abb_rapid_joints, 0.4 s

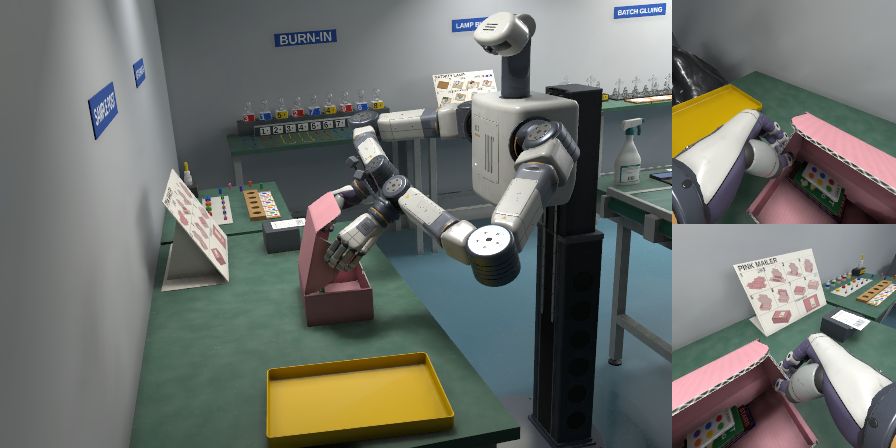R joints 84 39 -102 124 26 -94 161, 554 -121 972, 55 35 -76, 55 -83 1, 4, tips 16 36 124, 21 57 127, 4 54 124, -13 50 122, -27 52 109. L joints 54 39 -67 122 14 -93 131, 570 121 971, 49 -41 -77, -64 -76 0, 2, tips 16 -40 123, 21 -59 125, 4 -55 124, -13 -52 122, -27 -54 110. Torso joints 701. Base. Camera 815 1592 1544, -16 -94 -31, -98 19 -7
T_ROB_R: MoveAbsJ [84.4,38.6,-102.0,124.3,26.1,-94.1,160.6], vmax, fine, tool0;
T_ROB_R: g_MoveTo 4.4;
T_ROB_R: Set_thumb [16.1,35.8,124.5];
T_ROB_R: Set_index [21.0,56.7,127.2];
T_ROB_R: Set_middle [4.0,53.6,124.2];
T_ROB_R: Set_ring [-13.0,50.2,122.0];
T_ROB_R: Set_little [-27.2,51.6,109.2];
T_ROB_L: MoveAbsJ [54.5,39.4,-67.3,122.2,14.1,-93.1,130.7], vmax, fine, tool0;
T_ROB_L: g_MoveTo 2.4;
T_ROB_L: Set_thumb [16.1,-39.6,123.2];
T_ROB_L: Set_index [20.7,-59.3,125.3];
T_ROB_L: Set_middle [4.3,-54.7,124.3];
T_ROB_L: Set_ring [-12.6,-52.4,122.0];
T_ROB_L: Set_little [-27.5,-54.2,109.6];
Set_torso [701.3];
Set_base [0.0,0.0,0.0];

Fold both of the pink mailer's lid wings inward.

T_ROB_R: MoveAbsJ [78.6,34.8,-101.3,124.1,16.8,-100.1,163.6], vmax, fine, tool0;
T_ROB_R: g_MoveTo 0.0;
T_ROB_R: Set_thumb [15.8,35.3,124.3];
T_ROB_R: Set_index [21.0,57.7,127.2];
T_ROB_R: Set_middle [4.0,55.2,124.3];
T_ROB_R: Set_ring [-13.1,52.5,122.2];
T_ROB_R: Set_little [-27.4,53.8,109.2];
T_ROB_L: MoveAbsJ [51.5,39.8,-70.3,124.1,4.2,-91.0,135.0], vmax, fine, tool0;
T_ROB_L: g_MoveTo 0.0;
T_ROB_L: Set_thumb [14.1,-45.5,121.2];
T_ROB_L: Set_index [20.7,-52.1,123.3];
T_ROB_L: Set_middle [4.3,-54.5,124.3];
T_ROB_L: Set_ring [-12.6,-52.6,121.8];
T_ROB_L: Set_little [-27.6,-54.2,109.6];
